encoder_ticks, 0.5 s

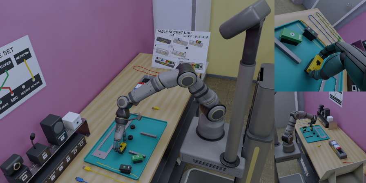R joints -38 26 -12 94 50 52 -90, 428 310 51, 0 0 -100, 2 100 0, 43, tips 13 12 105, 18 67 105, 4 68 105. Torso joints 444. Base. Camera -57 965 900, 40 -73 -56, -90 -43 -10
1614,2345,1908,3122,2617,2634,1022,43,13,12,105,18,67,105,4,68,105,444,0,0,2048

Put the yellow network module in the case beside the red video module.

1677,2208,1839,3196,2567,2661,1108,29,14,26,102,17,58,104,4,60,104,444,0,0,2048
